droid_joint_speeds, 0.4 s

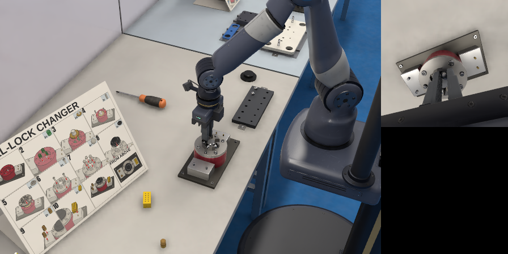R joints -29 30 104 0 46 35, 390 186 92, 0 0 -100, -10 -100 0, 12. Torso joints 535. Base. Camera 5 1190 1069, 30 -69 -66, -91 -40 0

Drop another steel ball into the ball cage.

[0.00, 0.01, -0.01, 0.00, 0.00, 0.00, 0.75, 0.000, 0.000, 0.000, 0.000]
